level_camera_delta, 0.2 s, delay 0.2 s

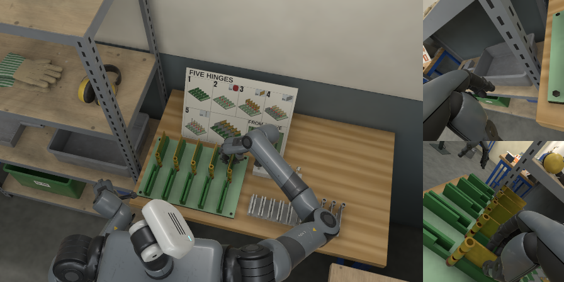R 28 1439 755, -5 100 -1, -97 -5 24, 14, tips 17 32 123, 25 62 125, 6 62 125, -13 40 66. L -409 1481 626, 0 100 0, 48 0 -88, 96, tips 17 13 122, 29 -106 123, 6 -107 125, -18 -107 121. Base. Camera 1537, -3 86 50, 100 3 0

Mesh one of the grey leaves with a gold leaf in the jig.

R524466481500501499500t500500500i500500500m500500500r500500500 L500500500 B500500500
